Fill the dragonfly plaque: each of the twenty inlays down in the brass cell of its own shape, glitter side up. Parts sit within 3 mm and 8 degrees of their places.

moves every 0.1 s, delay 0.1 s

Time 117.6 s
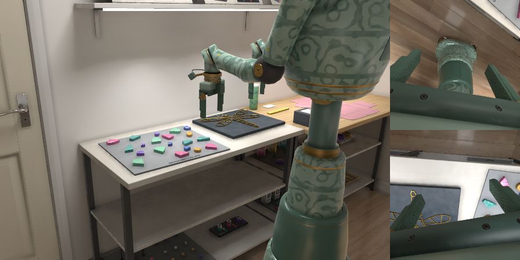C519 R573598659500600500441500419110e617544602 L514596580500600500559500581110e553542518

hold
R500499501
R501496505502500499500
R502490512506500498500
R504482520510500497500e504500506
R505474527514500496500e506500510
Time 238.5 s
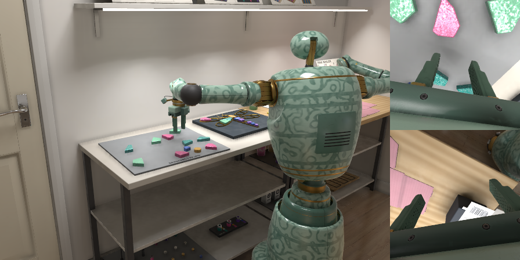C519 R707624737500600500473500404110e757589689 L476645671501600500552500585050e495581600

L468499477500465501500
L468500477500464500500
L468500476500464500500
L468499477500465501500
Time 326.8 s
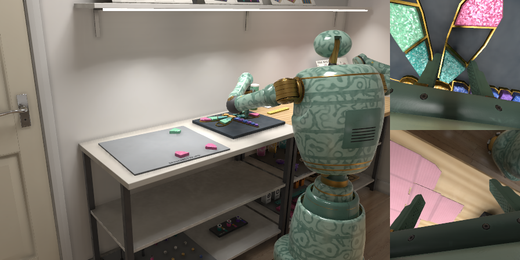C519 R735624752500600500476500403110e787588705 L573652757500600500553500415048e551616691

hold
L501495500
L501488500
L499485497500502500500
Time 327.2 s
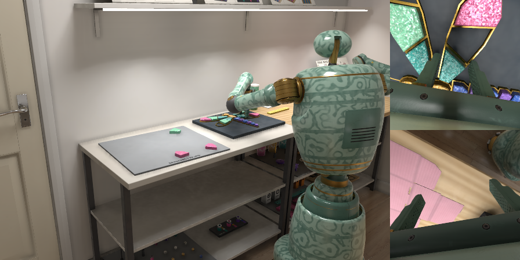C519 R735624752500600500476500403110e787588705 L574650757500600500553500415048e551616691

L496487492500505500500
L492490484500509500500
L488493474500513500500e478494479
L483495464499516500500
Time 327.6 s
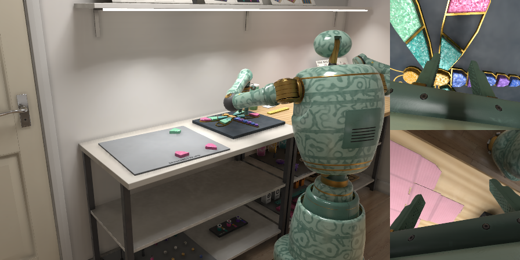C519 R735624752500600500476500403110e787588705 L570645751499600501542501409048e545612686

L479497456499518499500
L477498452500519499500
L476499450500520500500
L476500450499520500500
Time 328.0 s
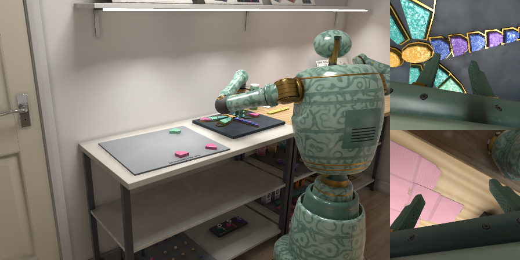C519 R735624752500600500476500403110e787588705 L562644734500600501519501402048e535612673

L476500450499520500500e483498449
L476499450499520500500e486496447
L476500450499519500500
L476500451499519500500
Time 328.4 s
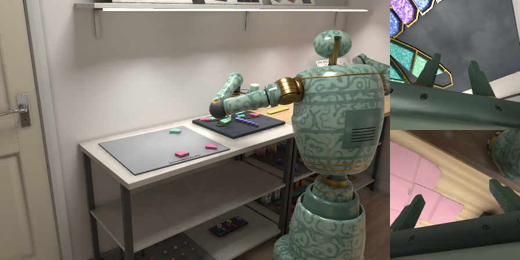C519 R735624752500600500476500403110e787588705 L550645710500600501486501401048e526609644

L477500452499519500500
L479499455499517500500e495431445
L482499461499516500500e502401458
L483498466500515500500e512408471
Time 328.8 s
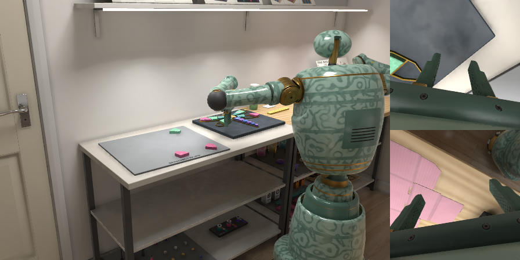C519 R735624752500600500476500403110e787589705 L541645691500600499461499408048e524582622

L482498464500515500500
L478498457501517500500
L476499452500519500500
L476499451500519500500
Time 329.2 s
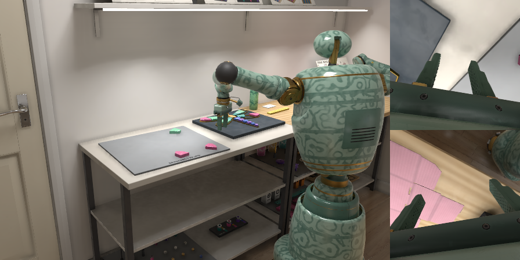C519 R736624752500600500476500403110e787589705 L533645677500600500442500418048e531562612

L477500451500519499500
L476501450499520500500
L477502453499520500500
L481504459499520500500
